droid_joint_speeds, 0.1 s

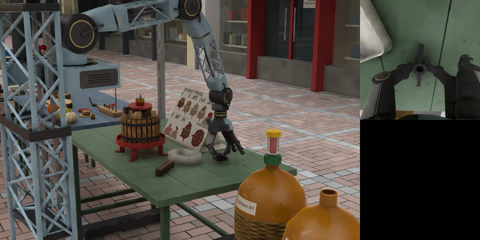R joints -3 75 3 80 -7 26 17, 786 68 39, 0 0 -100, 99 -12 0, 27, tips 0 -27 176, 30 104 173, 0 23 178, -30 108 171. Torso joints 702. Camera -624 -1579 707, 57 79 -23, 81 -58 -1

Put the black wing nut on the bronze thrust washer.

[-0.09, -0.27, 0.01, 0.29, -0.02, -0.03, -0.01, 0.92, 0.000, 0.000, 0.000, 0.000, 0.000, 0.000, 0.000, 0.000, 0.000, 0.000, 0.000, 0.000, 0.000]
